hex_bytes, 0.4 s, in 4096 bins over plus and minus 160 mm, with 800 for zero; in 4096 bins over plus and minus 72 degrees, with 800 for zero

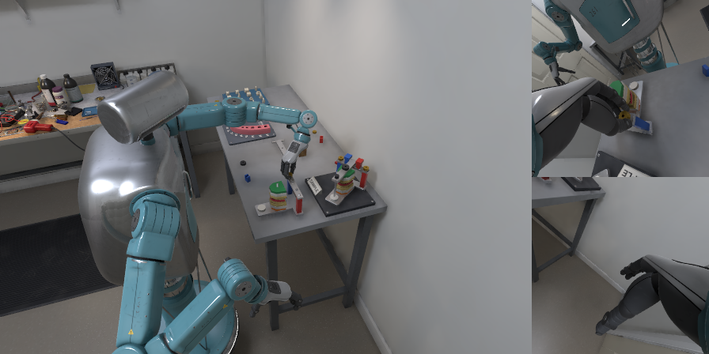R -10 851 457, -9 100 -2, 96 9 28, 96, tips 15 -12 123, 21 106 124, 4 106 125. L 63 844 1012, 0 100 -1, 57 1 82, 13, tips 15 -32 124, 25 -60 125, 6 -61 125. Base. Camera 963, -2 65 76, 100 4 0

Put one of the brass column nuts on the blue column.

8008008008008008000008008008008008008008008008007F77F17DD8028007F2D078098A282981579881C8017A981B800800800
